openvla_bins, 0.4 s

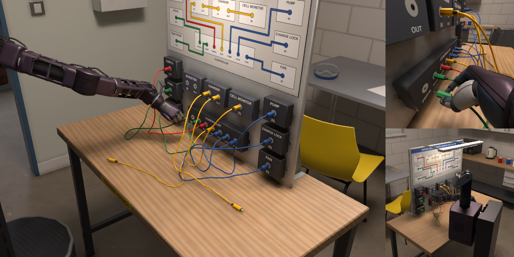R -44 -38 1559, 51 52 69, 60 35 -71, 3, tips 14 27 104, 13 48 106, 6 38 53, -9 36 47, -18 35 43. Base. Camera 1568, 0 -89 -45

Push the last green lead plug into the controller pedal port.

140 125 135 128 128 130 0 128 130 127 129 126 127 128 128 128 128 128 128 128 128 128 128 128 128
